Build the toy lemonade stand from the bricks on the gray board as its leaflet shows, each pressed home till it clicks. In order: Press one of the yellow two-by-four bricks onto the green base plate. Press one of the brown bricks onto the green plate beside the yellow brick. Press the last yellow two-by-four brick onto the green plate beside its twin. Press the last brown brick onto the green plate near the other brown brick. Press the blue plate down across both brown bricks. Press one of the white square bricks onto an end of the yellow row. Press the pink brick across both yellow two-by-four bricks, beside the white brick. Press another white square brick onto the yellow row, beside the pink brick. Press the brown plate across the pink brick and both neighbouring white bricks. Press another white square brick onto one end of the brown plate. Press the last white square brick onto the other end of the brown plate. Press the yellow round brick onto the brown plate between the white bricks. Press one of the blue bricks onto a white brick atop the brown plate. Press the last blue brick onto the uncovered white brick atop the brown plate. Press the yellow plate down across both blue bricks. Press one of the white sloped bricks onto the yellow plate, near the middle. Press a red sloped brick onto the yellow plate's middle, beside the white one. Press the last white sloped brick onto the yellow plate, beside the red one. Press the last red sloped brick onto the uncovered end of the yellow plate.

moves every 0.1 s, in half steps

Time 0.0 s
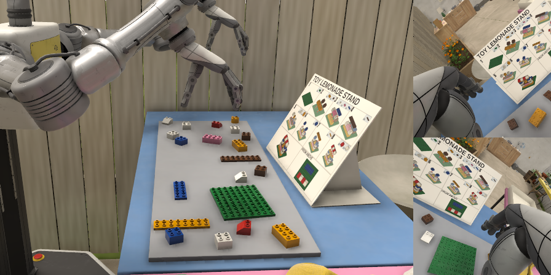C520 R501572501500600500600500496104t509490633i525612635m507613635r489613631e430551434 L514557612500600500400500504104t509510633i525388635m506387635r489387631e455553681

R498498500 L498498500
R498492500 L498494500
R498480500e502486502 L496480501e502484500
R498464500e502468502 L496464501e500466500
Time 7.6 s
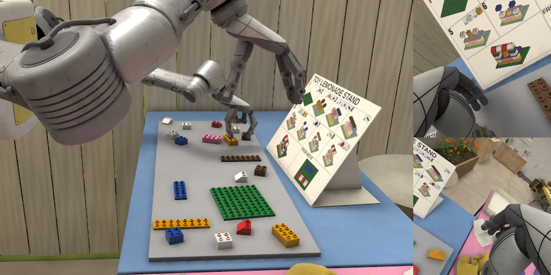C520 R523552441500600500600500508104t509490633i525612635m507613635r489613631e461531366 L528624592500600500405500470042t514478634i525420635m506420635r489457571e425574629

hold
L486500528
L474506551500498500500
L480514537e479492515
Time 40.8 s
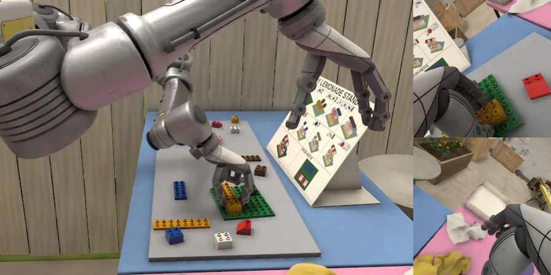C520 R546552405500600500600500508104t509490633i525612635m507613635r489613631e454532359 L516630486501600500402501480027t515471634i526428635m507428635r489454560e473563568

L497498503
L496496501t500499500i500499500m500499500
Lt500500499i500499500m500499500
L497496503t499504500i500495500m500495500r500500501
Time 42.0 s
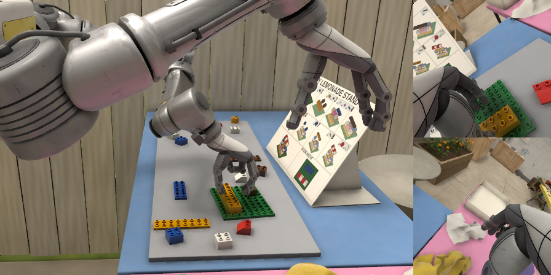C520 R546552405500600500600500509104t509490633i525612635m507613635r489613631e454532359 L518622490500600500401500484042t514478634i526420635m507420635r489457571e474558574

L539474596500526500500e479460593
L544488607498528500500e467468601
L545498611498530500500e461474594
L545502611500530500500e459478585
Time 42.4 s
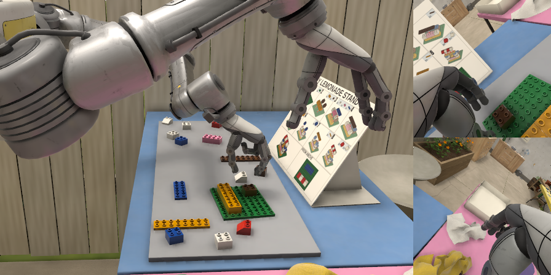C520 R546551406500600500600500509104t509490633i525612635m507613635r489613631e453532359 L528619512500600500400500505042t514478634i526420635m507420635r489457571e467550595

L547506611500530500500e459478575
L543510603498528500500e464480559
L537512592498524498500e469484546
L528514572500518498500
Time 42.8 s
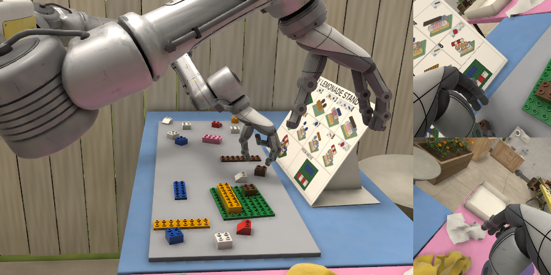C520 R546551405500600500600500508104t509490633i525612635m507613635r489613631e453532359 L537621534500600500404500526042t514478634i526420635m507420635r489457571e459545609

L518516543500510498500
L507512521
L500506508500500500500
hold
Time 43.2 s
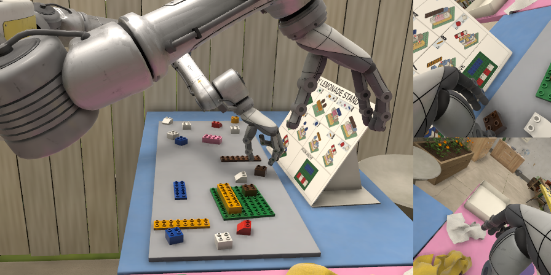C520 R546552405500600500600500508104t509490633i525612635m507613635r489613631e453532359 L540623540500600500405500531042t514478634i526420635m507420635r489457571e458545611

hold
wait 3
L500500500
hold
hold
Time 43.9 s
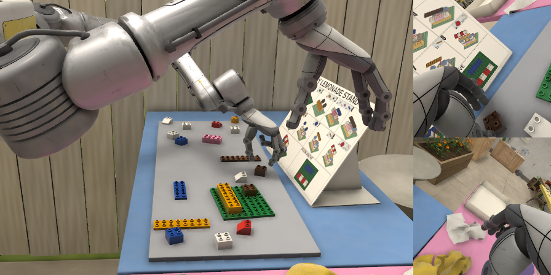C520 R546552405500600500600500509104t509490633i525612635m507613635r489613631e453532359 L540624540500600500405500531042t514478634i526420635m507420635r489457571e458545610

hold
L496512501
L496526501
L498530502
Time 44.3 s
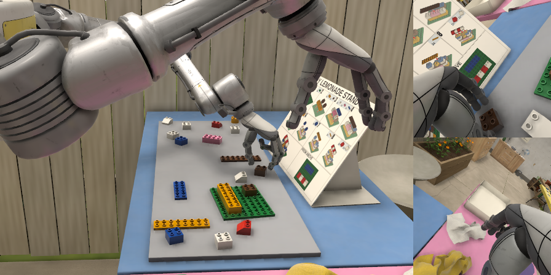C520 R546552405500600500600500509104t509490633i525612635m507613635r489613631e453532359 L540627540500600500405500531042t514478634i526420635m507420635r489457571e458547610

L498524500t500499500i500501500m500501500
L498514500t501496500i500505500m500505500
L498504500t501492500i500508500m500508500
Lt502490500i500510500m500510500
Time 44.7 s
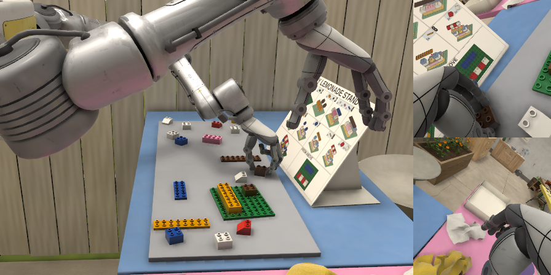C520 R546552405500600500600500509104t509490633i525612635m507613635r489613631e453532359 L540630540500600500405500531030t515473634i526426635m507426635r489457571e458550609

Lt500499500i500502500m500500501
L498500502t500491498i499503499m500503499r500499499
Lt502478493i498509497m499509496r500500497
L496496501t503467487i498516495m499516493r500500497
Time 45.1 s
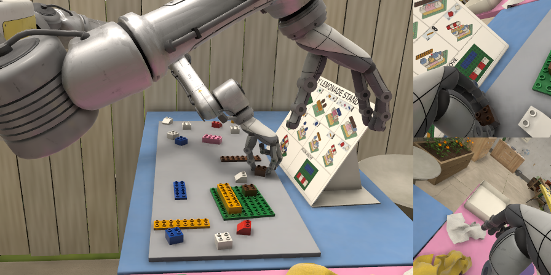C520 R546552405500600500600500508104t509490633i525612635m507613635r489613631e453532359 L540631540500600500405500531027t515470633i526427635m507427635r489457569e458551609

L497484495t503469488i498516495r500500497
L495470485500496500500t503468488i498518494m499517493r500500497
L492464463500488500500t503469488r500500497
L488462435500480500500t503469488r500500497e530494461
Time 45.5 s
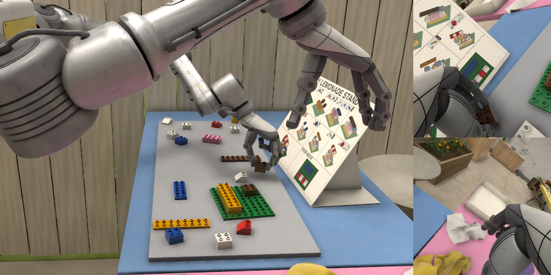C520 R546551406500600500600500508104t509490633i525612635m507613635r489613631e453532359 L539625534500600500403500524026t515470634i526428635m506428635r489457565e459549608

L485466413500474500500t503468488m500517493r500499497e540498442
L482470400500472500500t503468488r500499497
L481474396500470500500t503468488
L481480394502470500500t503468488i497517495r500499498
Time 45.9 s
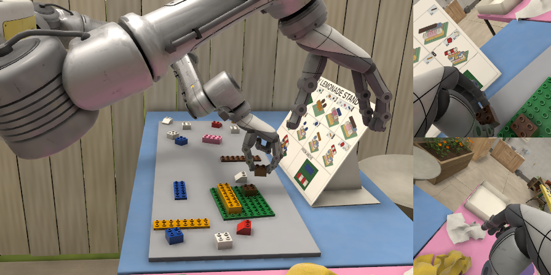C520 R546552405500600500600500508104t509490633i525612635m507613635r489613631e453532359 L536619512500600499400500503026t515470634i526428635m507428635r489456562e468550594

L481488394502470500500t503468488e544512392
L481496396500470500500t502468488r500498499e537516388
L484518416500474500500t502468488e523528401
L487536439500482500500t502468487
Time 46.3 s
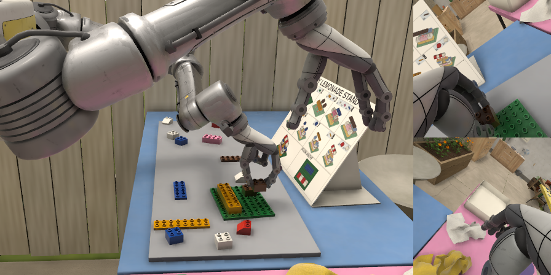C520 R546552405500600500600500508104t509490633i525612635m507613635r489613631e453532359 L533620493500600500401500483026t515470634i525428635m507428635r489454560e475554572

L491538469t502468487
L496528493500498498500t502468488
L498516502t502468488
Lt502468488
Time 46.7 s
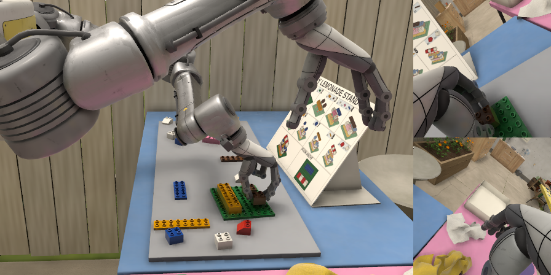C520 R546552406500600500600500509104t509490633i525612635m507613635r489613631e454532359 L532626489500600500402500480026t515470634i525428635m507428635r489453560e475559567

Lt502468488
Lt502468488
L496498501t502468488
L496500501t502468488
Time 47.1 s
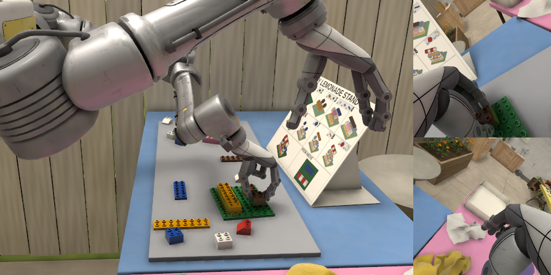C520 R546552405500600500600500508104t509490633i525612635m507613635r489613631e453532359 L532626489500600500402500480026t515470634i525428635m507428635r489453560e475559567

L496502501500502498500t502468488
L496506501t501468488
L496506501498502500500t501468488
L498504500t501468488
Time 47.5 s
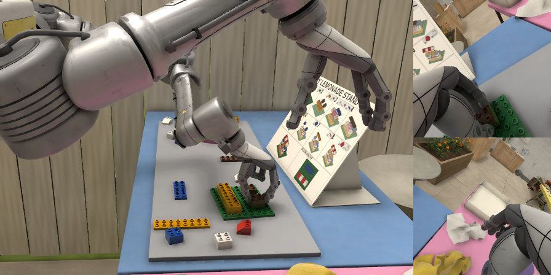C520 R546552405500600500600500509104t509490633i525612635m507613635r489613631e453532359 L532628489500600499402500481026t515470634i525428635m507428635r489453560e474560567

L498504502500500500500t501468488
Lt501468488
Lt501468488
Lt501468488
Lt501468488
Lt501468488
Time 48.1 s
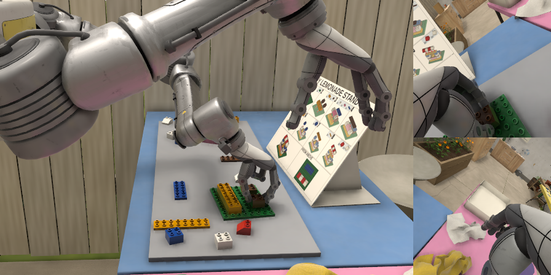C520 R546552405500600500600500509104t509490633i525612635m507613635r489613631e454532359 L532628489501600499402500481026t515470634i525428635m507428635r489453560e474561567

L498498502498500500500t501468488
L497496505t501468488i499517495
Lt501468488
L498498502t500468488
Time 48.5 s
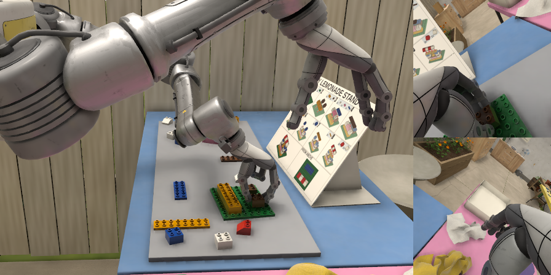C520 R546552405500600500600500509104t509490633i525612635m507613635r489613631e454532359 L532628489500600498402500481026t515470634i527428635m507428635r489453560e474561568

L498502500t500468488i497516495
L498504500t500468488
Lt500468488
Lt500468488
Lt500468488
Lt500468488
Lt500468488
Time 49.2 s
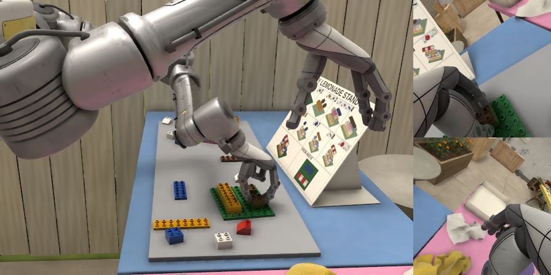C520 R546552405500600500600500509104t509490633i525612635m507613635r489613631e453532359 L532628489500600499402500481026t515470634i526428635m507428635r489453560e474561568

L496510501t500468488
L496516501t500468488
L497518503t500468488
L497518503t500468488e499506496
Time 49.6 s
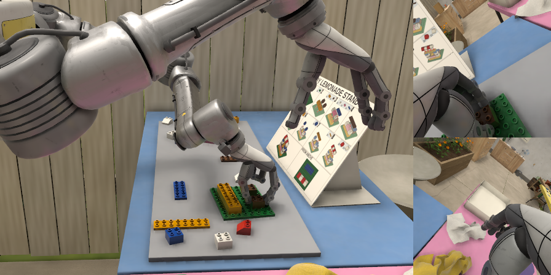C520 R546551405500600500600500509104t509490633i525612635m507613635r489613631e454532359 L532629489501600498402501481026t515470634i526428635m507428635r489453560e474562567

Lt500468488
Lt500475492i499512497m499512496
L496510501t500492498i500504499m500504499
L496506501t500501500i500499500m501500500
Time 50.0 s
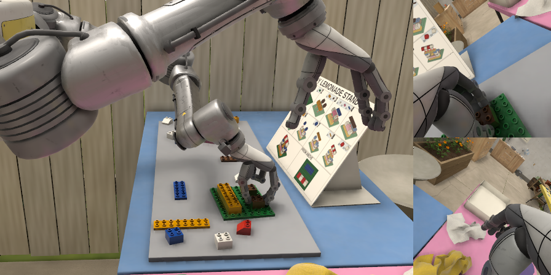C520 R546552405500600500600500509104t509490633i525612635m507613635r489613631e454532359 L532629489501600498402500481026t515470634i526428635m507428635r489453560e474561567

L496502501500500500500m500499500
L496494501i500499500
L497480503t500500499i500499500m500499500
L497470503t500502500i500497500m500498500
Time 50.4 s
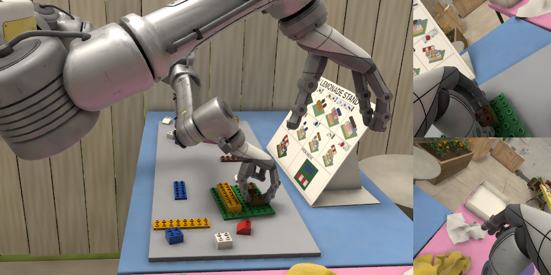C520 R546552405500600500600500508104t509490633i525612635m507613635r489613631e454532359 L532628489501600498402500481031t515473634i526426635m507426635r489453560e474561568

L498468500t499507500i500494500m500493500r500501503
L498474500m500494500r500501506
L498484502t499504500m500497500r500501506
Lr500501506
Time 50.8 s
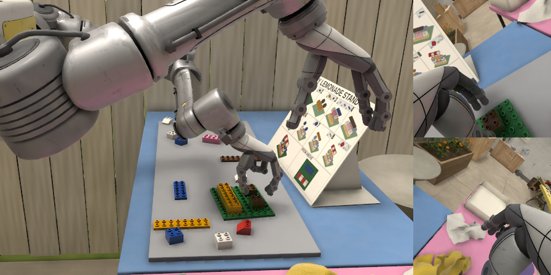C520 R546552405500600500600500508104t509490633i525612635m507613635r489613631e453532359 L532623489501600498402500481043t514479634i526420635m507420635r489455567e475558569

Lr500502505
hold
L496498501
Lt500503501i499495501m499504498
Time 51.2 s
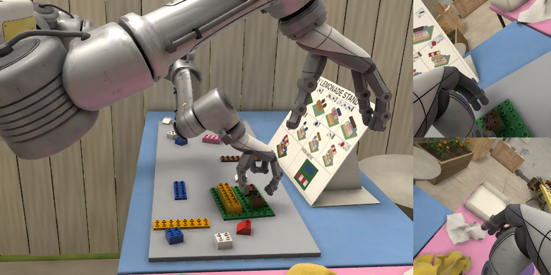C520 R546552405500600500600500509104t509490633i525612635m507613635r489613631e453532359 L532623489501600498402500481043t514479634i526420635m507421635r489457571e475558569

Lt498512502i496485502m498518487
Lt496522501i493475500m499531465
Lt496525499i494476498m500525456
Lt497519497i494484497m501512463r500500501
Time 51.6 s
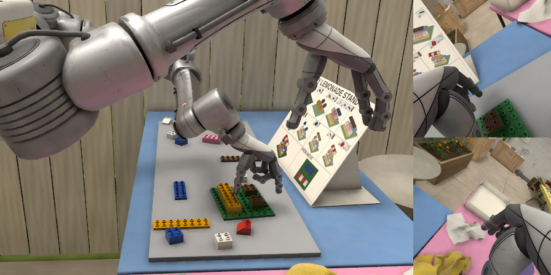C520 R546552405500600500600500509104t509490633i525612635m507613635r489613631e453532359 L532623489501600498402500481066t510504635i519392636m506452593r489457571e475558569

Lm501503484
Lm501501493
Lm500500497
Lm500499497
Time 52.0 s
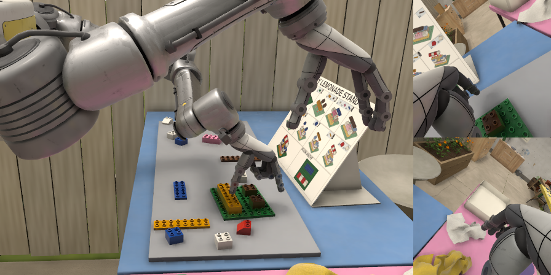C520 R546552405500600500600500509104t509490633i525612635m507613635r489613631e453532359 L532623489501600498402500481073t509510633i516388634m507454582r489457572e475558569

hold
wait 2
L485490505t501493501i500507501e501494504
L468482513t502490501i500511501e498486521
L442482523500502498500t502488501i500512501
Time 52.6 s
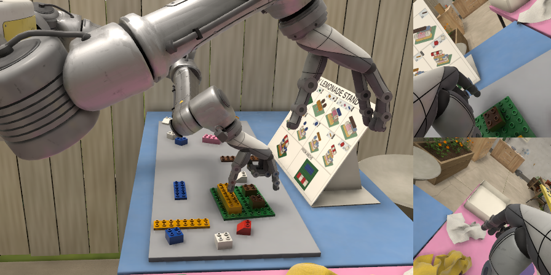C520 R546552405500600500600500509104t509490633i525612635m507613635r489613631e453532359 L529621490501600498402501481064t510504634i516395635m507453580r489457572e475556571

L417488533502504498500t502489500i500510499
L398496539503506497500t502489497i500510496e483510551
L386500541503506497500t502489493i500510492e481510551
L382502542504506499500t503490490i500510490e480512547
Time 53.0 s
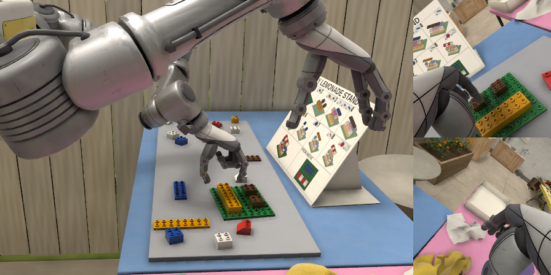C520 R546552405500600500600500509104t509490633i525612635m507613635r489613631e453532359 L508619498505600499401504485041t512489631i516410631m507453580r489457572e471558583

L384506542504504499500t502492492i500505495e479518544
L396514539502504500500t501497496i500504496e479522533
L413520531502504500500t500498498i500503498
L445526520
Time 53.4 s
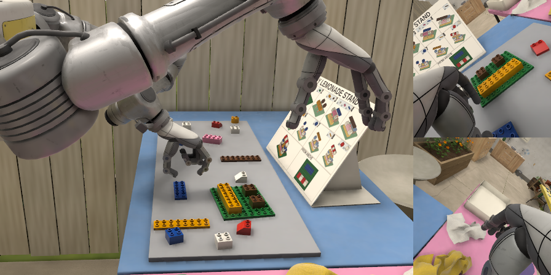C520 R546552405500600500600500509104t509490633i525612635m507613635r489613631e453532359 L486622506507600500401507488031t514482623i516418624m507453580r489457572e466563591

L474526510i500503499
L491518504502500502500t500498500i500502500
L497504503t500500501i500501500
Lt500496500i500504499m500500499r500500499
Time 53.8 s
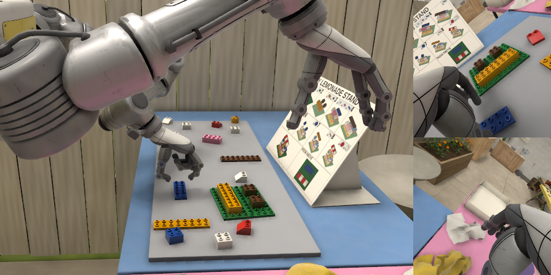C520 R546552405500600500600500509104t509490633i525612635m507613635r489613631e454532359 L483626507506600501401506489028t515480622i517420623m507453580r489457572e465566591

Lt500500499i500501500m500501500
Lt500501500m500501500
Lt500499500i500498501m500500501
Lt500499500r500500501
Li500499500
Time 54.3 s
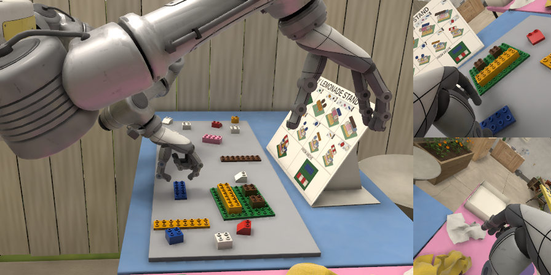C520 R546552405500600500600500509104t509490633i525612635m507613635r489613631e454532359 L483626507506600501401506488026t515479622i517421624m507453581r489457571e465566591

L498502500
L498520502
L498536502
L498536502e494516499
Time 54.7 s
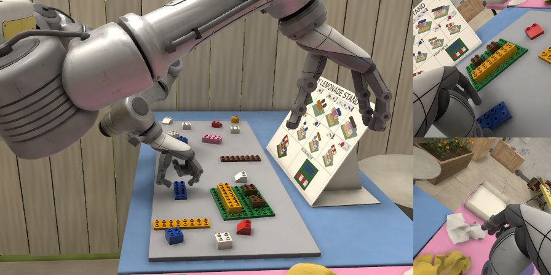C520 R546552405500600500600500508104t509490633i525612635m507613635r489613631e454532359 L483630507506600501401506488026t515479622i517420623m507453581r489457572e464569591

L498528500t500499500i500502500e498508498
L496518501m500500499r500500499
L498508500t500495499i500505499m500500497r500500498
L498502500t500498500i500501500m500500499r500500499
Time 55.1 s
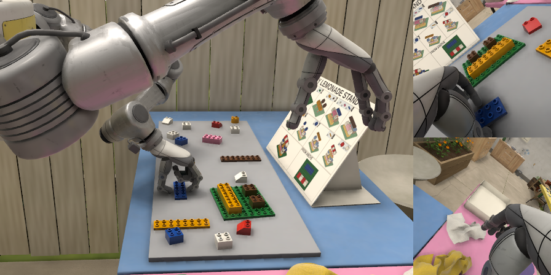C520 R546552405500600500600500509104t509490633i525612635m507613635r489613631e453532359 L483635507506600501401506488023t515477622i517423623m507453579r489457571e463571590

Lt500498500i500503500
Lt500501501i500498501m500500502r500500501
Lt500499500i500501500m500500501
Lt501496500i501504500
Lt501492500i501508500
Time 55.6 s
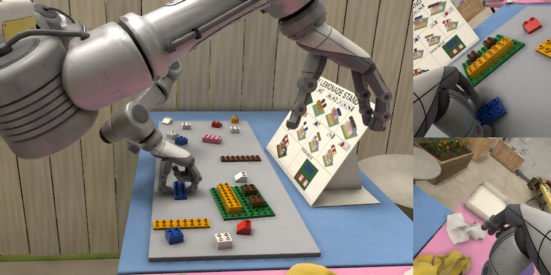C520 R546552405500600500600500509104t509490633i525612635m507613635r489613631e453532359 L483635507506600501401506489018t516473622i518426624m507453580r489457571e463571590

Lt502490500i501510500
Lt501495500i500505500
Lt500499499i500502498
Lt500496498i501504497m500500497r500500498
Lr500500497
Lt500494499i501505499m500500496r500500497
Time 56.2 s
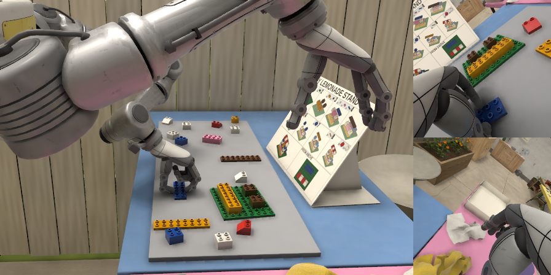C520 R546552405500600500600500509104t509490633i525612635m507613635r489613631e454532359 L483635507506600501401506488013t516471622i518429623m507453578r489457569e463571590

Lt500494499m500500497r500500497
Lt500495499m500500497r500500497
Lt500495499m500500497r500499498
hold
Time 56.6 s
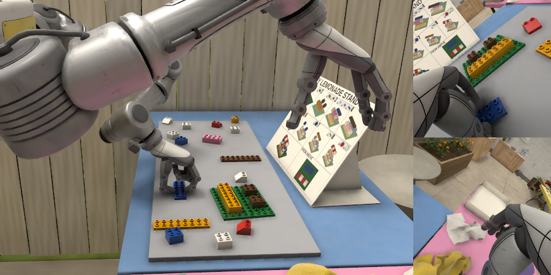C520 R546552405500600500600500509104t509490633i525612635m507613635r489613631e454532359 L483635507506600501401506488013t516470622i518429623m507453573r489456566e463571590

L498498502
L498492502
L500482502r500499499
L504468499t500494498i500506498
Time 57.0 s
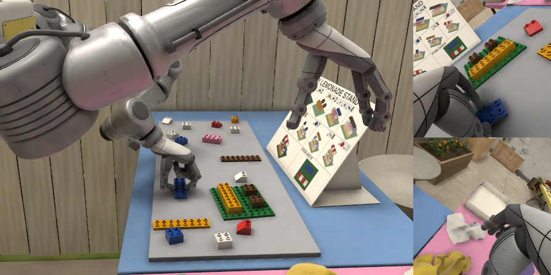C520 R546552405500600500600500509104t509490633i525612635m507613635r489613631e454532359 L483632507506600501401506488013t516470622i518430624m507453573r489455565e463570591

L512458497498500500500t501493498i501507498m500499499r500499498
L529456494496498499500e513466501
L549460489496498499500t500492498i501508497m500499497r500500498e516462497
L568466485494496499500t500491498i501509497r500499498e515468493
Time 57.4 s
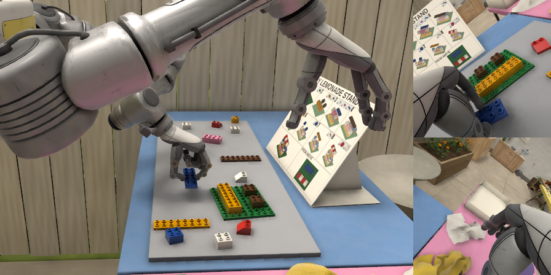C520 R546552405500600500600500508104t509490633i525612635m507613635r489613631e453532359 L490624505506600499401506488013t516470622i518430624m507452571r489454563e466563590

L578472483494496499500e512476491
L582478482493496497500t501491498m500500498r500499498e512480489
L582484482491496496500e511486485
L582488482491496496500e510492481
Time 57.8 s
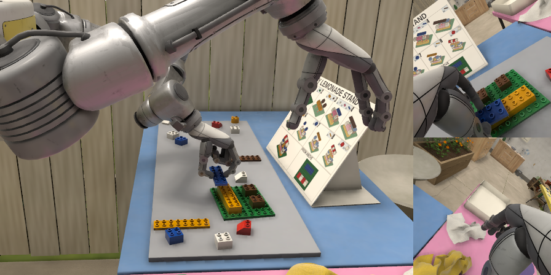C520 R546552405500600500600500509104t509490633i525612635m507613635r489613631e454532359 L510620500507600493402506484013t516470623i518430624m507452568r489453561e469559588

L580492482491496498500t501491497i502509496e511496475
L572498484491496498500t501491497e509502476
L563502486493496495500t500491497e507504478
L549508489495498495500t500491497
